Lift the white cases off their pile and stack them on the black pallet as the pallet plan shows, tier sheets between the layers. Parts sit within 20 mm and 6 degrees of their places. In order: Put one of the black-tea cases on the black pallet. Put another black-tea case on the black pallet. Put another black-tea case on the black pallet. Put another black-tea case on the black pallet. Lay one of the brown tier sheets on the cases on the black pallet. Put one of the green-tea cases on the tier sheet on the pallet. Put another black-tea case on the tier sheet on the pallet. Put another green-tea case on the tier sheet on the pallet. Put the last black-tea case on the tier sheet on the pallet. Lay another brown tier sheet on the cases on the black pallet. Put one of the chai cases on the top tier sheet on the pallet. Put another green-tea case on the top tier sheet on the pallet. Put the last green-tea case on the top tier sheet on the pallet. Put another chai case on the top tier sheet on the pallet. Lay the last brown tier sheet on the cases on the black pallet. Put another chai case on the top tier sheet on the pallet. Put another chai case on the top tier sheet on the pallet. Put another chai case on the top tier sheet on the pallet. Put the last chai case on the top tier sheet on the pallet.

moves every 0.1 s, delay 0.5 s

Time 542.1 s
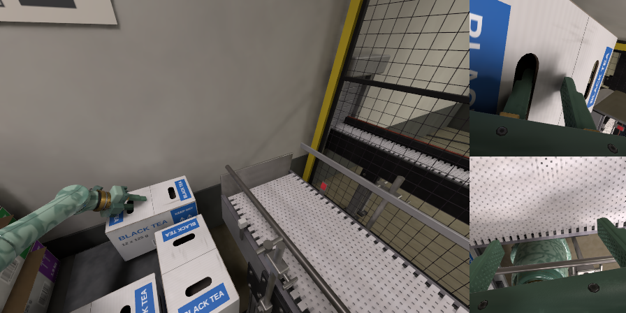C534 R617565216500600500554500416110e594497149 L409641373555565553559425530033e387582276 E517533

hold
Le503506499
Le508513498
Le512520497
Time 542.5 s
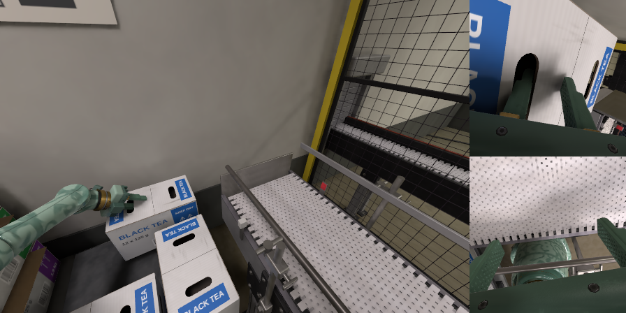C534 R617565216500600500554500416110e594497149 L409640373555565553559425530033e387581275 E517533

Le517527496
Le523535494
Le531542496
Le530537497
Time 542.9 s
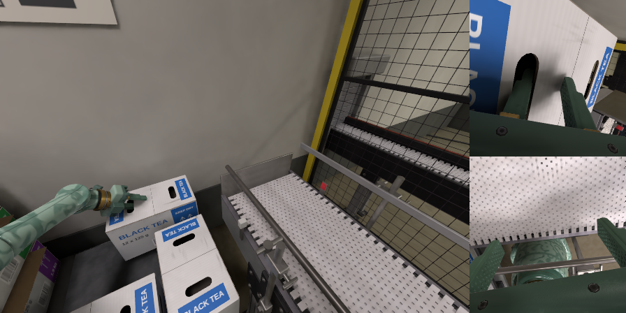C534 R617565216500600500554500416110e594497149 L409640373555565553559425530033e387582275 E517533

L498497498e528529500
Le530526504
L501494498
hold
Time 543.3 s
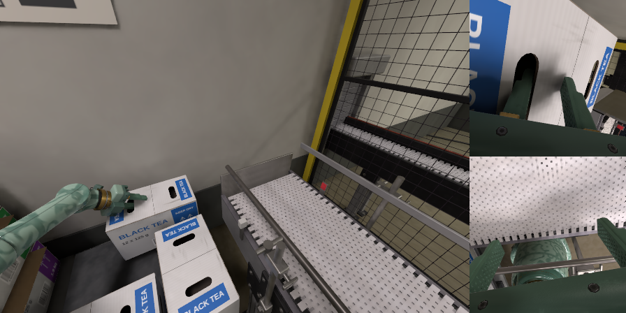C534 R617565216500600500554500416110e594497149 L410640373555566551560426530033e389585275 E517533

hold
hold
L501492498
L503496495
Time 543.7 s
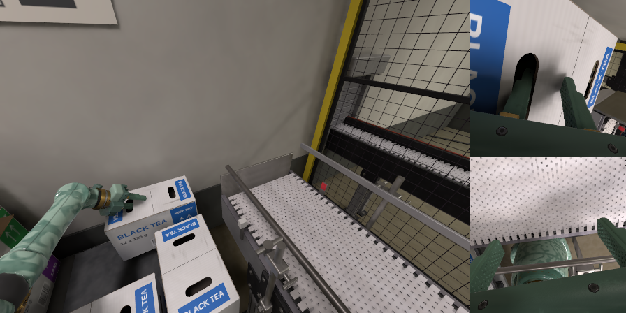C534 R617565216500600500554500416110e593497149 L409640373555566551560426531033e399596275 E517533

L505501492
L507506489501500497500
L508507487500500497500
L508507487
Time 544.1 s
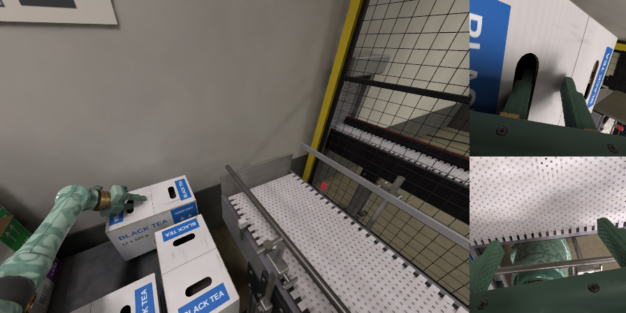C534 R617565216500600500554500416110e593497149 L409640373555565553559425530033e400597275 E517533

L507506489
L504504493501500497500
L502503496
L501502497
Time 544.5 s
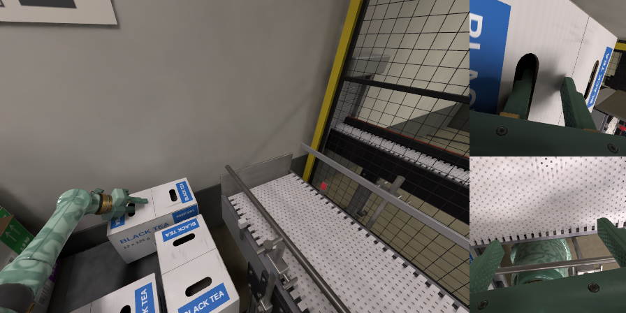C534 R617565216500600500554500416110e594497149 L411643371555565553559425530033e400599272 E517533

L501501498
hold
L500499498
hold
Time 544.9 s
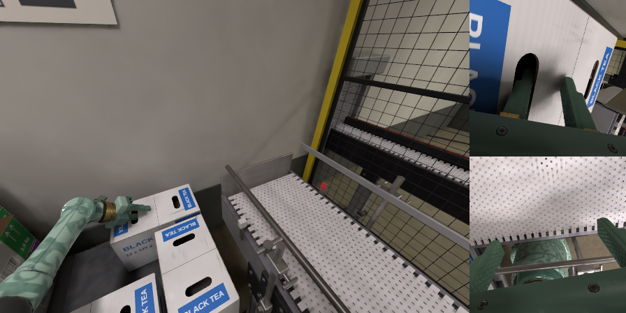C534 R617565216500600500554500416110e594497149 L414649367554566552559426531033e401602269 E517533

hold
L502503499499500503510
L502503500498500505506
L500503498497500508500
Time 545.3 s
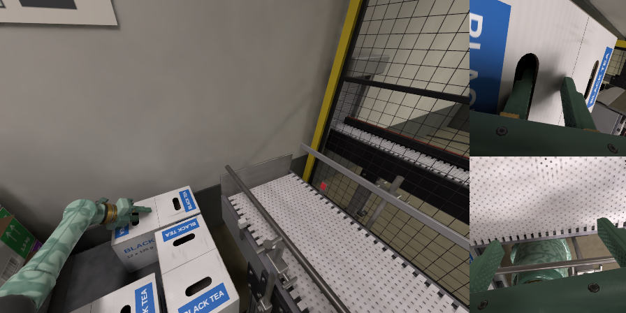C533 R617565216500600500554500416110e593497149 L414651367555566552559426531033e402602270 E517533

L496503496495500510500
L492495491493500513500
L488487486493499514500
L486476483495500509500
L486468483498500504500
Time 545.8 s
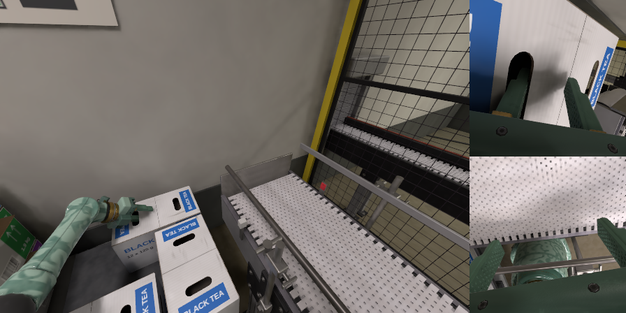C533 R617566216500600500553500416110e593497150 L414651368552569551563429532041e402602271 E517533

L494461490499499501500e482488490
L504455498500497500500
L513452506500495499500
L518450511500493499500
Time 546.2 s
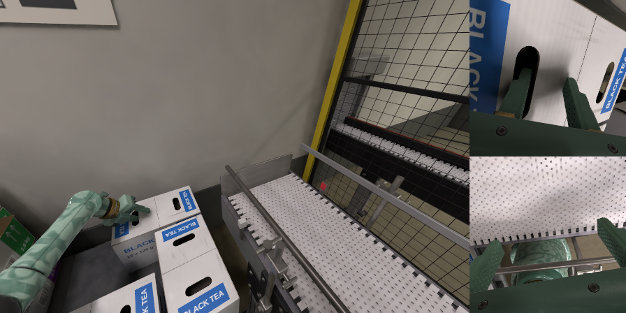C533 R617565216500600500554500416110e593497149 L411649364538581545573444539039e397599268 E517533

L521451514500493499500
L522451514500493499500e500483522
L522451512500492499500e502482523
L521450509500492500500e502480523
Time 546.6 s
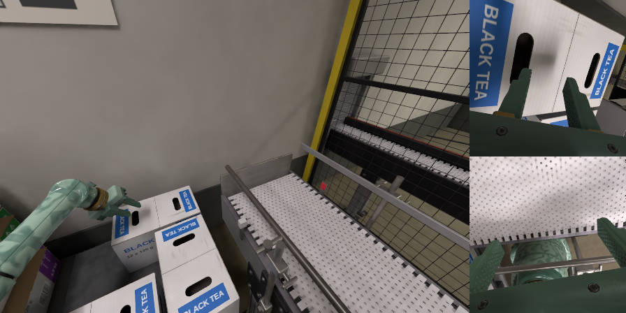C533 R617565216500600500554500416110e593497149 L409633360534583544575448541039e388593264 E517533

L520449507500492500500e503479524
L520449507500491499500
L520449506500491499500
L520449505500492499500
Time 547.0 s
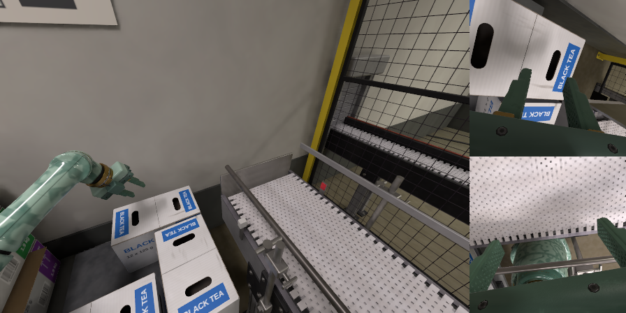C533 R617565216500600500554500416110e593497149 L417612366530583547569447549039e386586271 E517533

L520449505500492499500
L520449505500491500500
L519448505500491500500
L519448504501491499500e524472526
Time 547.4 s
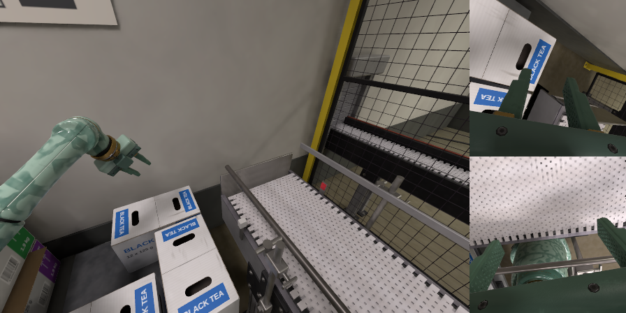C533 R617565216500600500554500416110e593497149 L426591369523583550563447558039e388577282 E517533

L520449504501492499500
L520449505500492500500
L520449505500491500500
L520448504501491499503
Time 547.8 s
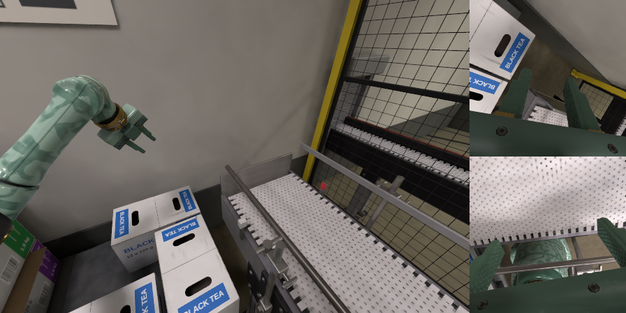C533 R617565216500600500554500416110e593497149 L434569372517583553554448565039e393565293 E517533

L520449505501491500500
L520450506500491500500e531453508
L520451507500491500500e532450503
L519454508501491500500e534454499
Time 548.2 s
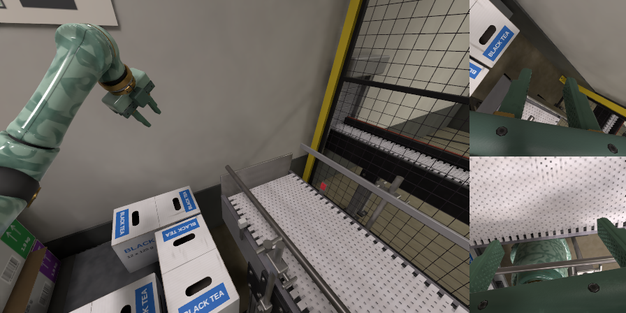C533 R617566216500600500554500416110e594497149 L443548374510583555546447572039e404552304 E517533

L516467511501492500500e534466498
L512482513501494499503
L506493509
hold
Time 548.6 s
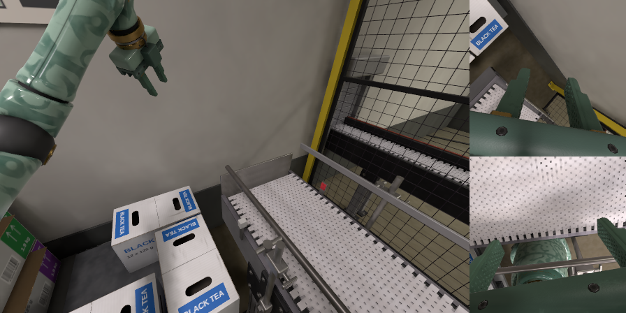C533 R617565216500600500554500416110e593497149 L451526377502583555535448578042e416533309 E517533

L499500501501500500500
hold
hold
L500500499
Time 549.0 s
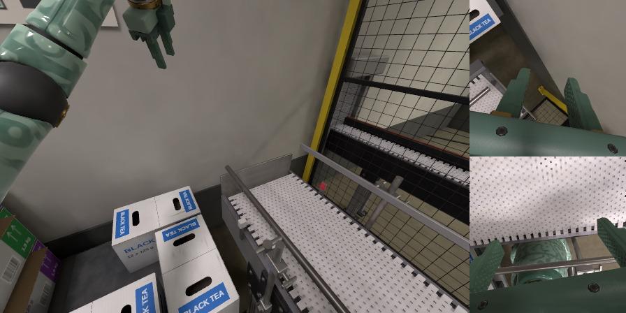C533 R617566217500600500553500415110e594497150 L458512382496583555526448581044e430517309 E517533

hold
hold
hold
hold
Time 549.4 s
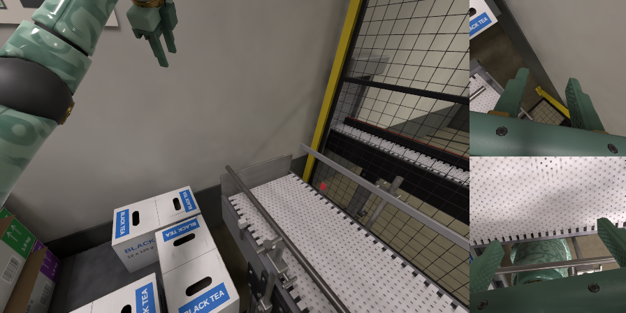C533 R617566217500600500554500416110e594497150 L458512383496583556525447581045e432517309 E517533

hold
L499501500
L498502500
hold
L500500499
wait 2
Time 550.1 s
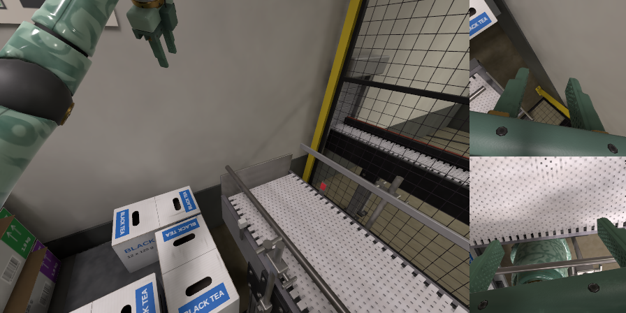C533 R617566217500600500554500416110e594497149 L458512382496583556525447581045e432517309 E517533

B500501501
B498505508
B495512519
B491519530
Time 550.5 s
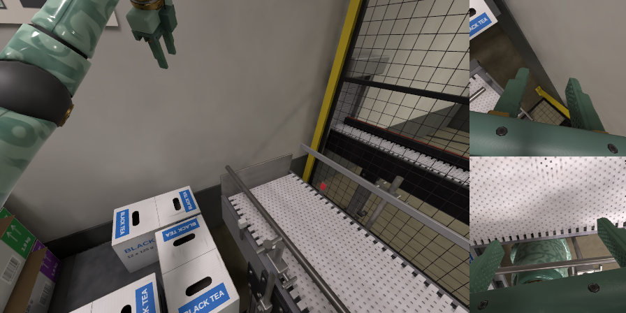C533 R617566217500600500554500416110e594497149 L458513383496583556525447581045e431518309 E517533

B488527541
B485533552
B482538561
B479543568
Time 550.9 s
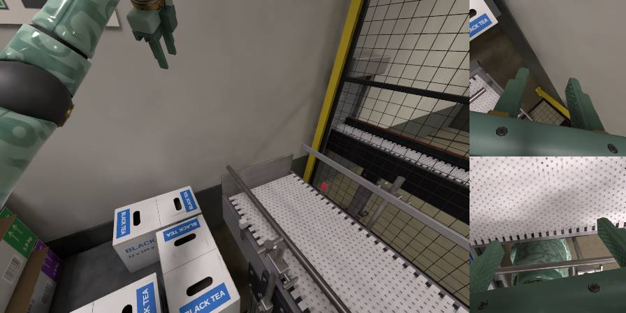C533 R617566217499600500554500416110e593497149 L458513382496583556525447581045e430518309 E517533

B477546574
B476548578
B476550579
B476550579
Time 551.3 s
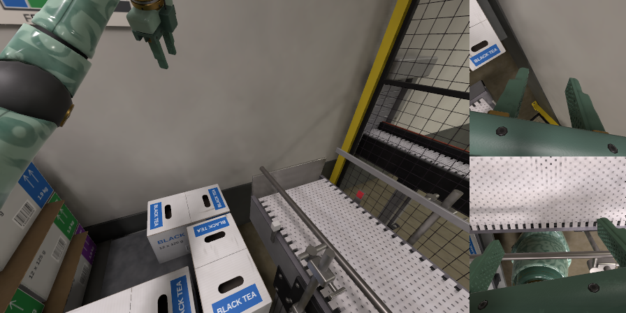C533 R617566217500600500554500416110e593497149 L458513382496583556525447581045e431518309 E517533

B476549577
B477546573
B479542568
B482538561
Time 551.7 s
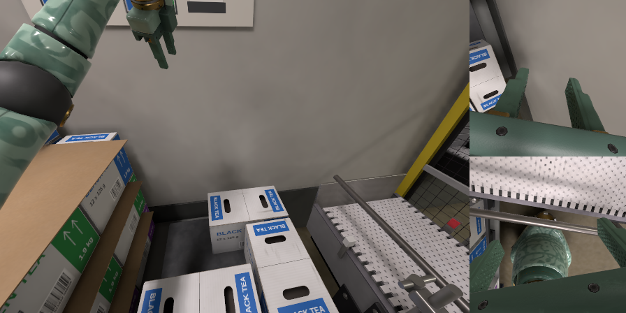C533 R617566217500600500554500416110e592497152 L458513383496583556525447581045e424518307 E517533

R501500499 B485533551
B488526541
B492519530
B495512518
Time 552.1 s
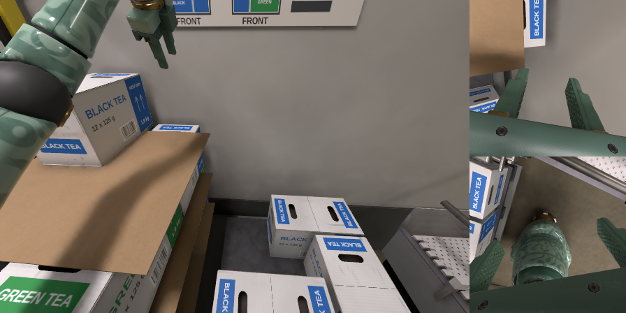C533 R618566217500600500553500416110e594497149 L458513383496583556525447581045e431518309 E517533

hold
hold
hold
hold
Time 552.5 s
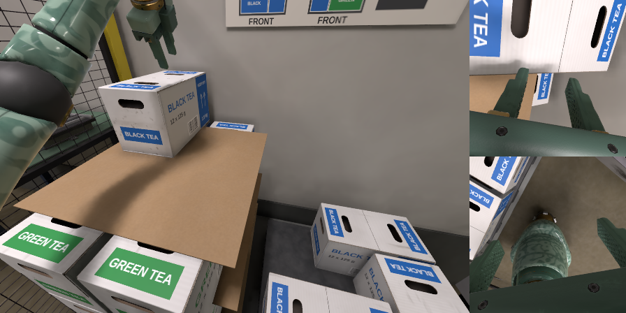C533 R618565216500600500554500416110e594497149 L458513383496583556525447581045e432518309 E517533

hold
hold
hold
hold
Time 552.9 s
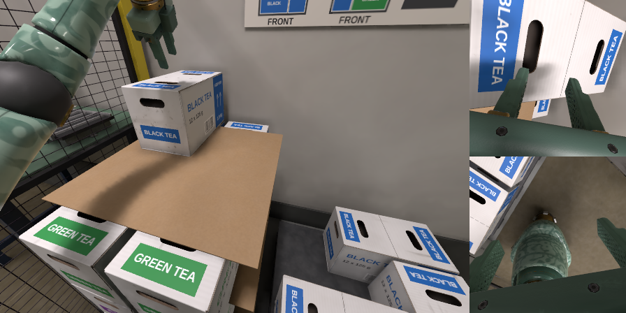C533 R617566217500600500554500416110e594497150 L458513383496583556525447581045e431518309 E517533

hold
L492504505500499500500
L486509511500498500500
L488514514
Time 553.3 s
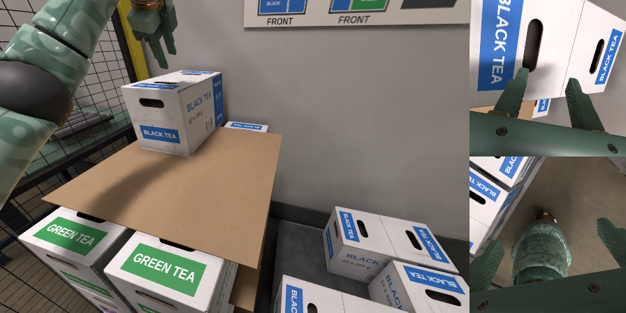C533 R617566217500600500554500416110e594497149 L458513383496583556525447581045e431518309 E517533

L493516512
L497510507
hold
hold
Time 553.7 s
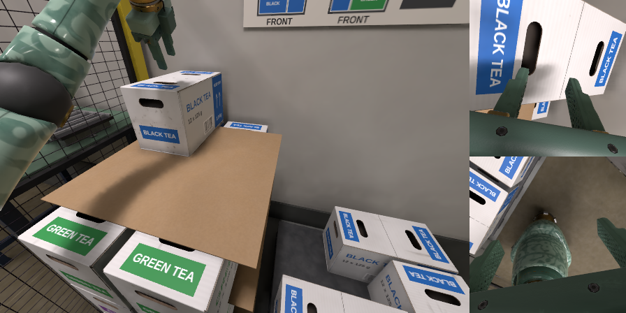C533 R617566217500600500554500416110e594497150 L456514384495583556524447581045e431518309 E517533

hold
L500504503
L499509506
L499511507
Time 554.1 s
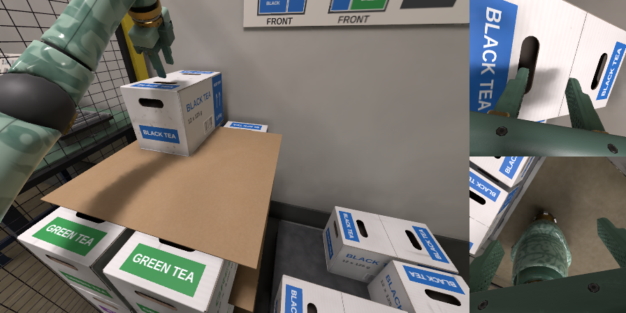C533 R617566217500600500554500416110e594497149 L453519388495583555524447581045e430521310 E517533

L499511507
L499510507
L500509508
L500508508
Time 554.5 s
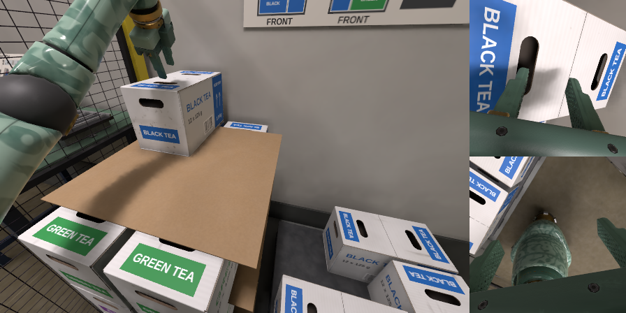C533 R617566217500600500554500416110e594497150 L454521389495583556524447581045e430522310 E517533

L500507508501500499500
L500507508504500498500
L499508507508500498500
L499507507512500497500
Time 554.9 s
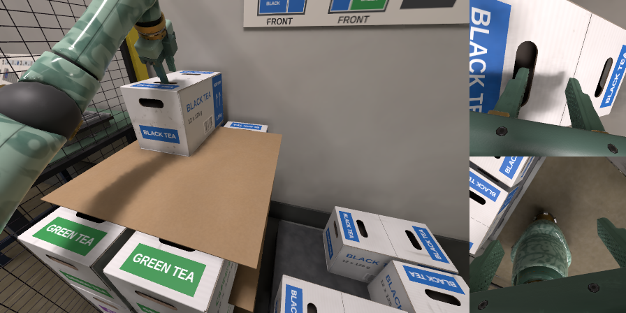C533 R617566217500600500554500416110e594497149 L453525393495583556524447581045e430524311 E517533

L499505506515500496496
L499499502515500495500
L499497500512500496496
L500498500507500498500
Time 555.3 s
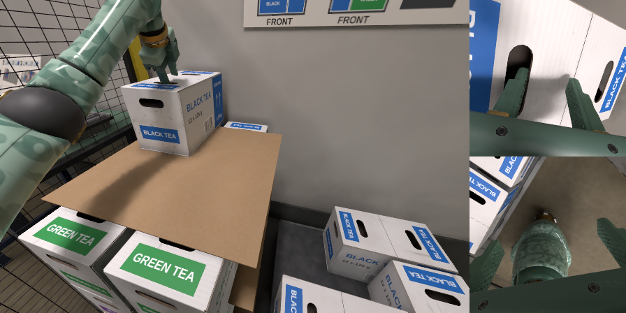C533 R617566217500600500554500416110e594497150 L453528396496581559523444579045e430526312 E517533

L500498501503500499496
hold
L500497500503500499496
hold
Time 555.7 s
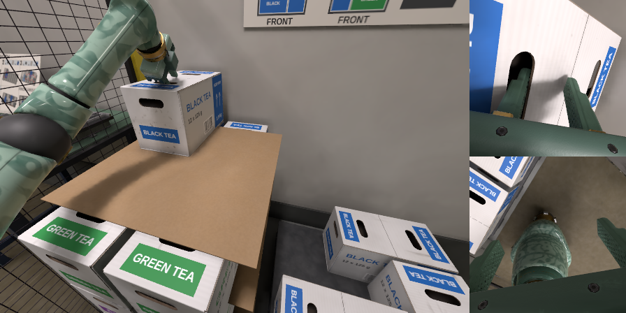C533 R617566217500600500554500416110e594497150 L453530398500568573519428567037e420536311 E517533

L500496500503500499496
L500491500
L500484499
L499476496
L499469492
L499464488507500498500
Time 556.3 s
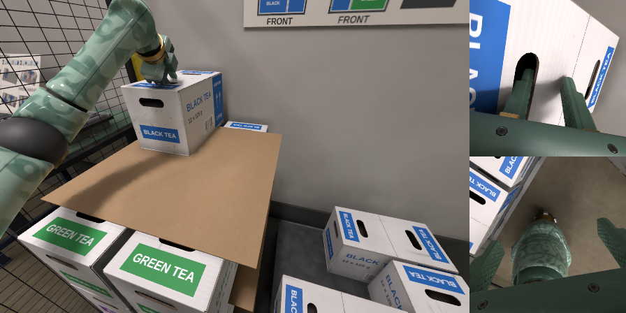C533 R617566217500600500554500416110e594497149 L453530398500567574519427566033e418537310 E517533

L499470489
hold
L500492497
L501493498
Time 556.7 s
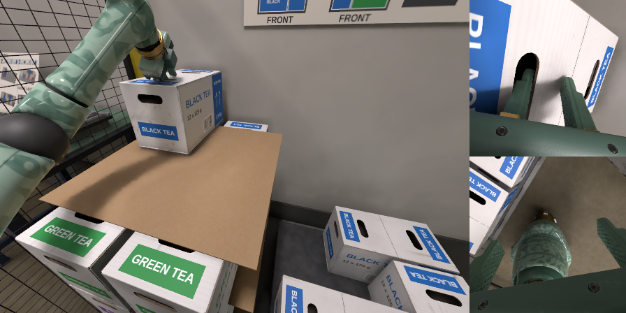C534 R617565216500600500554500416110e594497148 L453528397500569573519429567032e420534310 E517533

L501492497504500498500
L501491496505500498500
hold
L500493497504500499500
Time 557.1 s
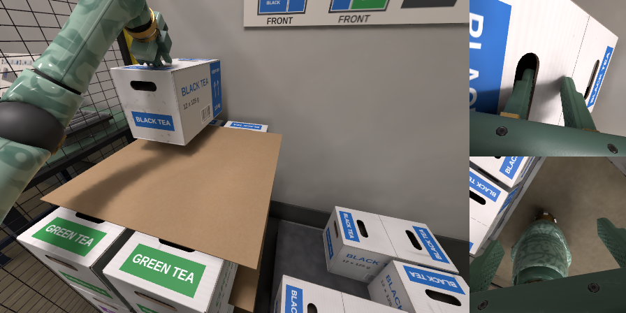C534 R617566216500600500554500416110e594497149 L452519395500567575519427565032e420531310 E517533

hold
hold
B498497499
B496491496
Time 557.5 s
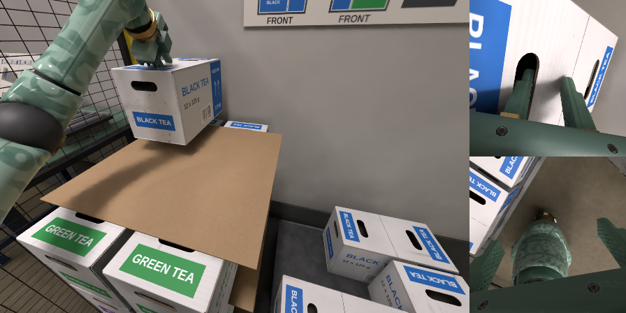C534 R617566216500600500554500416110e594497149 L452519395501566575518426565032e420531310 E517533

B493483493
B490476490
B487471487
L501492495504500498506 B485465485
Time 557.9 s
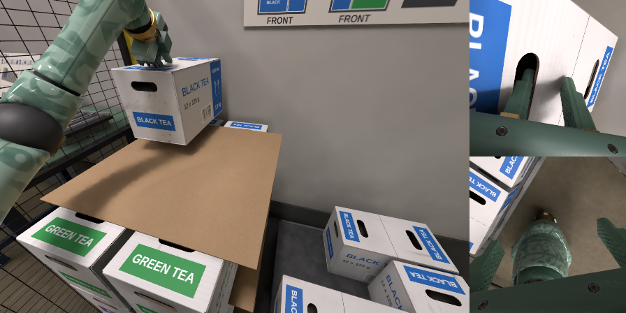C534 R617566216500600500554500416110e594497149 L452519395501566575518426564032e420531310 E517533

B483460483
B480456482
L502491496 B479452480
L500491496505500499500 B478450479
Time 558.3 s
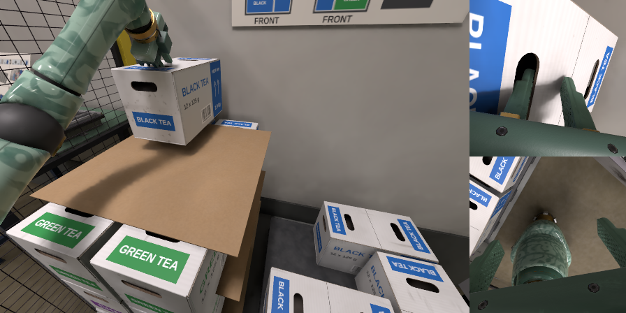C534 R617565216500600500553500416110e594497149 L452520395500566575518426565032e420531309 E517533

B477448478
B476447478
B476448478
B477449478
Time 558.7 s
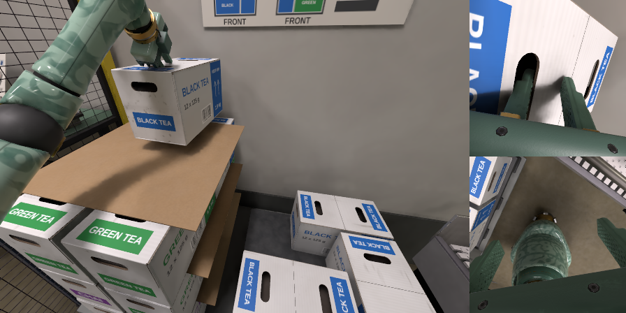C534 R617566216500600500554500416110e592497151 L452520395501566575518426564032e417532311 E517533

B479451479
B480455481
B482459483
B484463485
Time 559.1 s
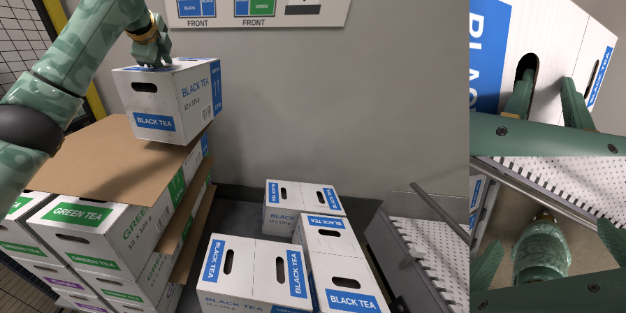C534 R617566216500600500554500416110e592497152 L452520395501565576518425564032e416532311 E517533

B486469487
B489475489
B492481492
B495488495
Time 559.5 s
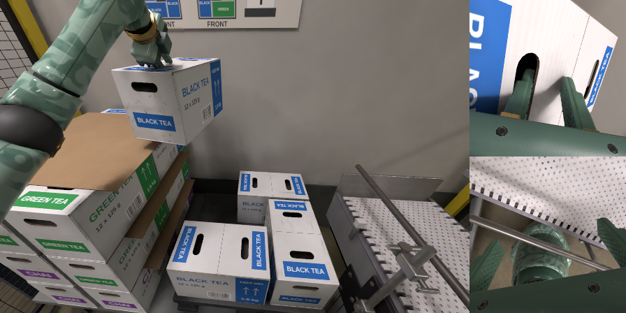C534 R617566216500600500554500416110e592497151 L452520395501565576518425564032e416532311 E517533

hold
hold
hold
L499500498504498499500
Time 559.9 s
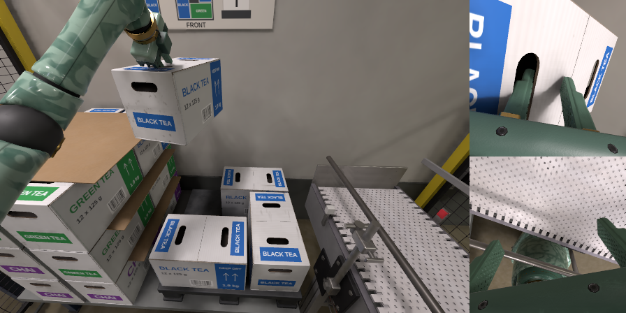C534 R617566216500600500554500416110e593497150 L452519395501565576518425564032e418532310 E517533

L498507500504496499500
L496520506503496499500
L496530511503496499500
L498539513502495499500
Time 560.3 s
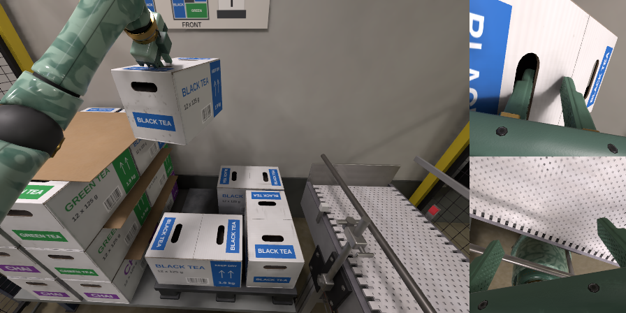C534 R618566216500600500554500416110e594497149 L452520395501565576518425564032e420532309 E517533

L498542513501494499500
L499543513501494499500
L498542513502494499500
L499542513502494499500
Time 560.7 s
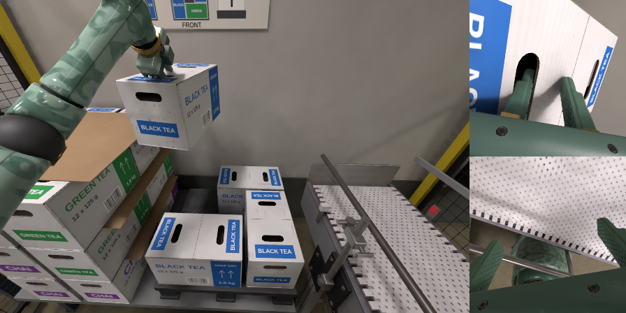C534 R617566216500600500554500416110e594497149 L451526397497564577515424563032e418536310 E517533

L499542513502495499500
L499543512501495499500
L498542511501495499500
L499542510502495499500e515510504
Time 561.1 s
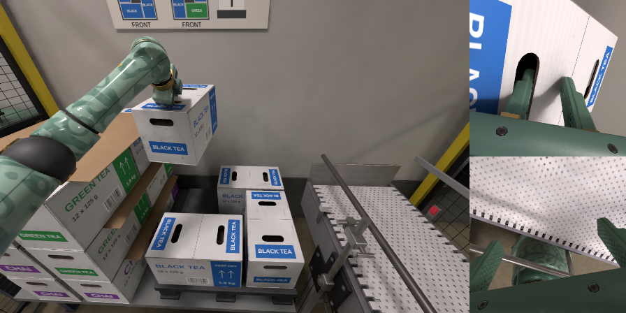C534 R617566216500600500554500416110e594497149 L450549405490564576509424564032e418546310 E517533

Re500500500 L499543510502495500500e517510504
L499543507502496500500e518512504
Re499502501 L499545505502497500500e519515502
L499543501502498499500e515515502
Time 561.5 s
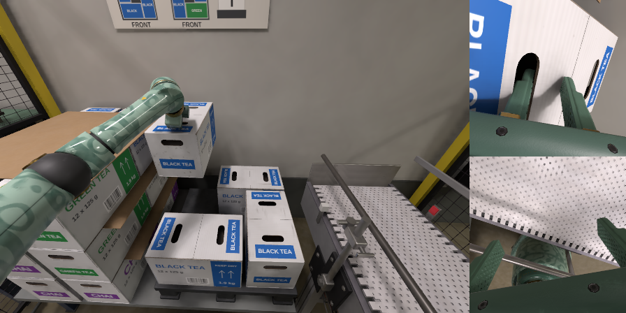C534 R617566216500600500554500416110e594497149 L449571412485564575503424565032e421554310 E517533

Re497504501 L499545496502498499500e511518501
L499545491502499500500e505521499
Re497503501 L500544487503501501500e497524496
L500541481503502500500e488525493
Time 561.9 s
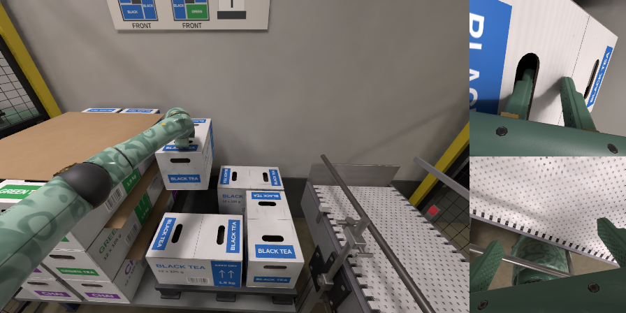C534 R618567217500600500553500416110e594498149 L448594418479564574499424565032e428561311 E517533

L501540477503504500500e483526491
L501537477504504500500e484523490
L501533479503504500500e488521492
L501524484e493516495
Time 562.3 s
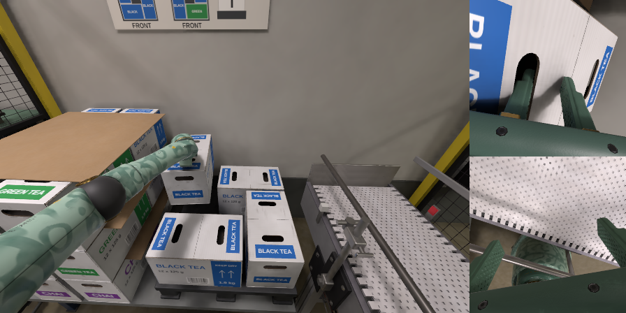C534 R618567217500600500554500416110e595498149 L448616417478565573497425566032e434568310 E517533

L500513490502502500500e496510498
L500500495e498506500
L500494497505500500500e498504501
Le498504501
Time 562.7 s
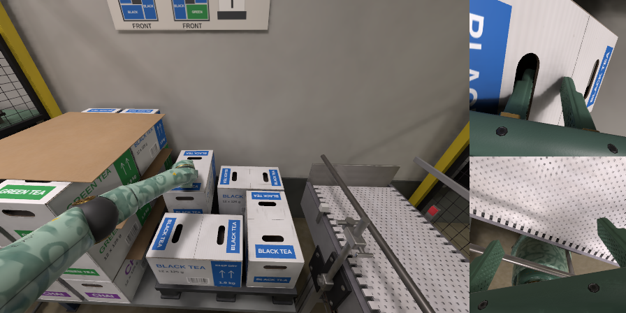C534 R618567217500600500553500416110e595497149 L448636409482564575500424565032e429578305 E517533

Le498503501
Le498503501
Le498501502
Le498501502
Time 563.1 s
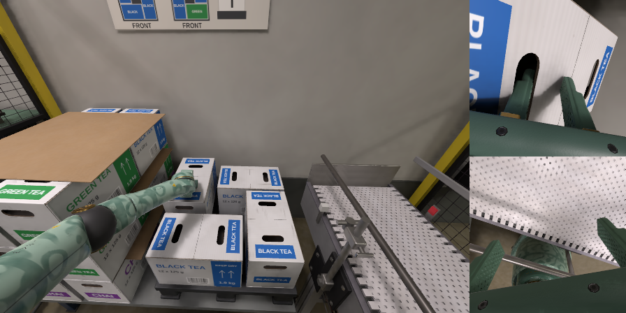C534 R618566217500600500553500416110e595497149 L448643405484565574502425566032e428582303 E517533

L501492499505500500500e497502503
L505496496e498504501
L509500491502501500500e498507500
L512504489e500509499
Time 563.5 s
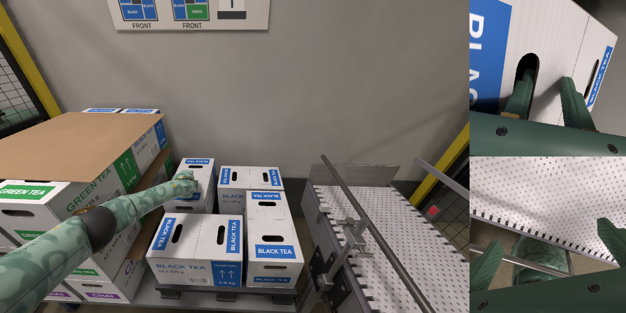C534 R618566217500600500554500416110e595497149 L448644405483565574502425567032e428582303 E517533

L510506490505501500500e502510498
L507507493e504509499
L504507494e505507501
L502503497e505506501
